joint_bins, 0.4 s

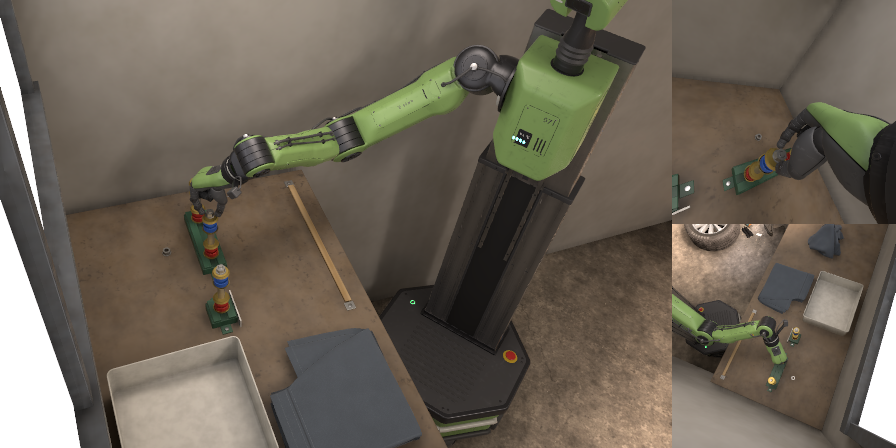R joints 36 39 75 -99 61, 541 -545 983, 0 2 -100, 15 -99 -2, 10, tips 10 29 125, 22 64 126, 7 46 69, -10 42 62. Torso joints 741. Base. Camera 1356 154 2109, -62 -29 -73, -53 84 11

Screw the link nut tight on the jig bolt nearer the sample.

128 128 128 128 128 0 133 139 127 125 117 125 128 128 128 128 128 128 128 128 128 128
